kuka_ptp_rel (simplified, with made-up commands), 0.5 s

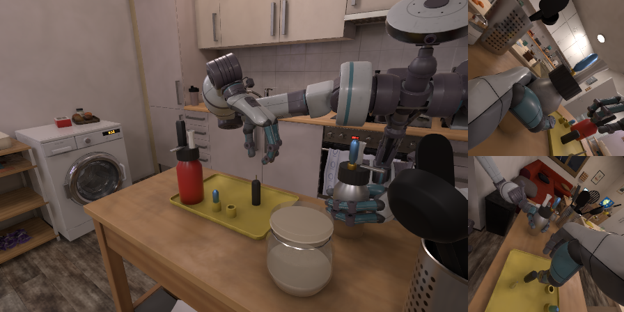R joints 14 76 42 121 112 -85 -31, 493 -437 166, 0 2 -100, 50 87 1, 46, tips 21 25 153, 30 91 154, 5 91 154. L joints 63 25 -61 129 2 -38 125, 548 -236 82, -2 -100 -8, -100 2 1, 44, tips 22 -22 152, 30 -89 154, 6 -82 153. Torso joints 380. Base. Camera 1152 -271 409, -88 -33 -34, -34 94 -3

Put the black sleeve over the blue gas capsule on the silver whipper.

R: PTP_REL {A1 -1.23, A2 -2.54, A3 -1.17, A4 0.55, A5 -2.67, A6 0.43, A7 -1.37}
R: GRIP(45.8)
L: PTP_REL {A1 -0.01, A2 -0.06, A3 -0.03, A4 0.00, A5 -0.05, A6 -0.05, A7 -0.02}
L: GRIP(28.2)
